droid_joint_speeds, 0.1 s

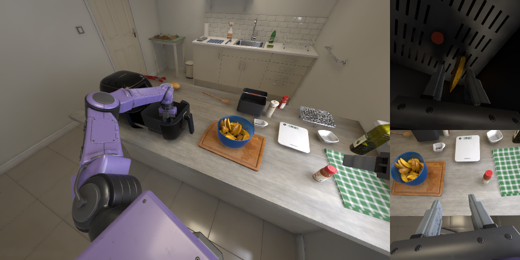R joints 106 63 109 125 58 99 12, 481 -167 370, 60 24 -77, 37 -93 0, 50. L joints 118 66 38 69 86 97 -7, 476 542 75, -18 -11 -98, 49 -87 1, 38. Torso joints 827. Base. Head 38 46. Camera 114 51 644, 54 43 -72, 62 -78 0

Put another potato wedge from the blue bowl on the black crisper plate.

[0.00, -0.01, -0.01, -0.01, -0.01, 0.00, 0.00, 0.47, 0.62, -0.01, -0.15, 0.04, -0.30, 0.64, -0.25, 0.60, 0.000, 0.000, 0.000, 0.00, 0.00, 0.00]
